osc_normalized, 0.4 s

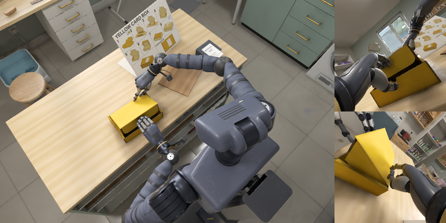R 604 -51 939, 2 21 -98, 8 97 21, 0, tips 32 78 94, 28 111 121, 6 40 64, -10 37 59, -22 38 55. L 436 52 962, 80 -5 -60, -60 3 -80, 62, tips 14 -8 124, 21 -84 125, 4 -85 125, -13 -86 122, -27 -88 109. Base. Camera 24 260 2025, 34 -28 -90, -66 -75 -1

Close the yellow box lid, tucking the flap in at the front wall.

[-0.028, -0.004, -0.008, -0.019, 0.011, -0.069, 1.00, 0.000, 0.000, 0.000, 0.000, 0.000, 0.000, 0.000, 0.000, 0.000, 0.000, 0.000, 0.000, 0.000, 0.000, 0.000, -0.010, -0.001, -0.120, -0.006, -0.017, -0.002, -0.30, 0.000, 0.000, 0.000, 0.006, -0.004, 0.002, 0.000, 0.000, 0.000, 0.000, 0.000, 0.000, 0.000, 0.000, 0.000, 0.000, 0.000, 0.000]
